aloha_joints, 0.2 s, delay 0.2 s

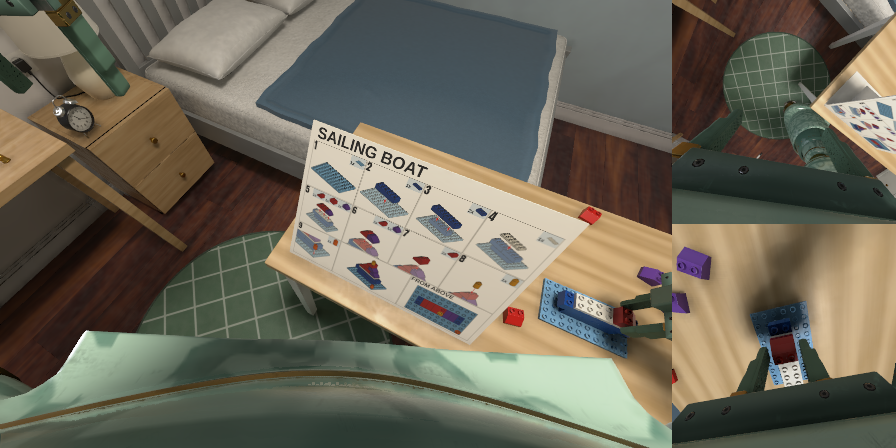R joints 67 108 -98 117 97 -60 -38, 242 -532 71, -1 0 -100, -91 41 0, 42. L joints 134 66 -102 112 157 -129 94, 420 328 380, 0 -1 -100, 0 -100 1, 110. Torso joints 285. Base. Camera 151 3 567, 46 2 -89, 5 -100 0
[2.344, 1.146, -1.779, 1.952, 2.747, -2.253, 1.632, 1.00, 1.171, 1.882, -1.702, 2.034, 1.687, -1.053, -0.663, 0.38, 0.285, 0.000, 0.000, 0.000]

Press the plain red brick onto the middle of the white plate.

[2.356, 1.143, -1.780, 1.950, 2.760, -2.263, 1.640, 1.00, 1.203, 1.941, -1.502, 2.040, 1.907, -1.299, -0.669, 0.38, 0.282, 0.000, 0.000, 0.000]
